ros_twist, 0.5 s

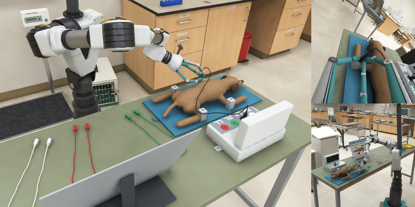R 542 308 73, 65 56 -51, 69 -72 10, 6, tips 0 -16 198, 4 5 197, -3 4 197. Base. Camera 987 -772 728, -45 67 -59, 82 57 3

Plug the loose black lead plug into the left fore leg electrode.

twist: {linear: {x: -0.046, y: -0.064, z: 0.103}, angular: {x: 0.00, y: 0.00, z: 0.00}}
gripper: {position: 0.017}
thumb: {thumb_x: 0.000, thumb_y: -0.025, thumb_z: 0.003}
index: {index_x: 0.029, index_y: 0.016, index_z: 0.006}
middle: {middle_x: -0.030, middle_y: 0.017, middle_z: 0.007}
cmd_vel: {linear: {x: 0.000, y: 0.000}, angular: {z: 0.000}}
